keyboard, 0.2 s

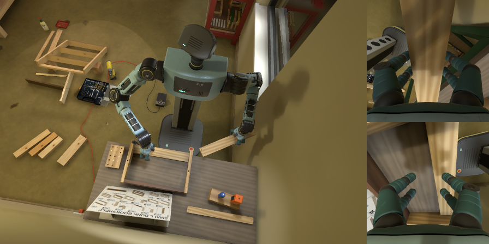R -118 1346 363, 6 99 -12, 34 9 94, 48, tips 19 -30 131, 19 34 132, -19 34 132, -19 -34 131. L 480 1371 494, 0 100 1, 40 1 -92, 56, tips 19 35 130, 19 -37 131, -19 -37 131, -19 36 131. Base. Camera 1441, 7 91 40, 100 -8 0

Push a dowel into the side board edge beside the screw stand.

R> a44 r3 s16 k2 e7 l3 x22 thumb 0 7 0 index 0 -7 0 middle 0 -7 0 ring 0 7 0 L> x15
